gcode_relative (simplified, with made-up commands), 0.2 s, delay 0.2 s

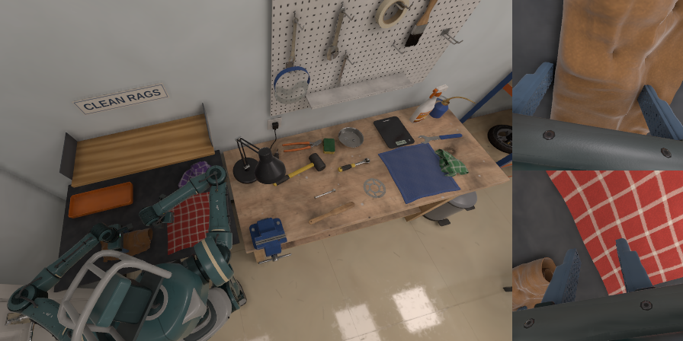R 376 -96 131, 25 -7 -97, -55 -83 -8, 40. L 442 146 15, 2 0 -100, -94 33 -2, 92. Base. Camera -163 -303 1218, 41 -23 -88, -55 -83 -4

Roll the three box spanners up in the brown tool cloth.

T2 G91 G1 X-2.7 Y0.7 Z0.0 A0.0 B0.0 C0.0 S97.3
